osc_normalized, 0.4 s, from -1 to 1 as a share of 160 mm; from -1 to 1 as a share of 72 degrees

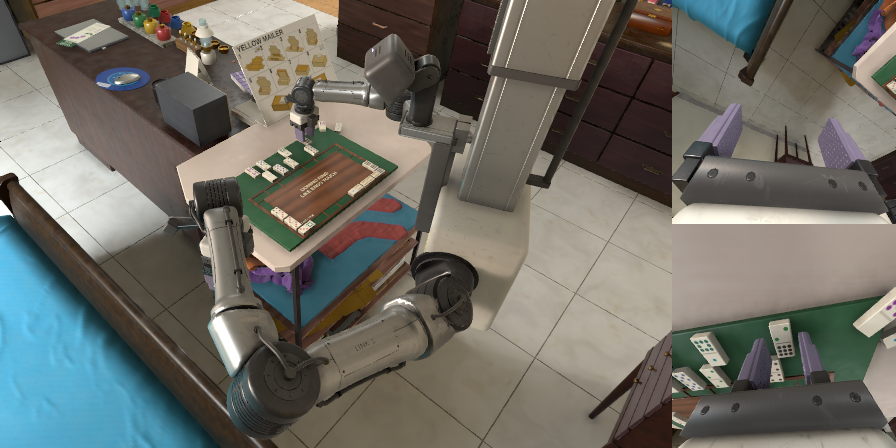R 598 -521 44, 0 0 -100, -39 -92 0, 36. L 438 281 303, 0 0 -100, 0 -100 0, 94. Base. Camera 90 761 1010, 20 -67 -72, -95 -31 3

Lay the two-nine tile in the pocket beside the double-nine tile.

[0.003, 0.000, -0.080, 0.000, 0.000, 0.000, 0.62, 0.000, 0.000, 0.000, 0.000, 0.000, 0.000, -1.00, 0.000, 0.000, 0.000]
